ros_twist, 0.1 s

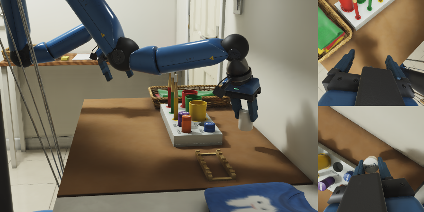R 491 -607 98, 37 8 -93, 22 -98 1, 41. L 377 -58 141, 8 -57 -82, -99 -15 1, 94. Base. Camera -384 -1379 447, 56 78 -27, 81 -58 0

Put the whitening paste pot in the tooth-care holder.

right_twist: {linear: {x: 0.025, y: 0.083, z: -0.003}, angular: {x: -0.01, y: 0.00, z: 0.63}}
right_gripper: {position: 0.001}
left_twist: {linear: {x: 0.000, y: 0.000, z: 0.000}, angular: {x: 0.00, y: 0.00, z: 0.00}}
left_gripper: {position: 0.094}
cmd_vel: {linear: {x: 0.000, y: 0.000}, angular: {z: 0.00}}
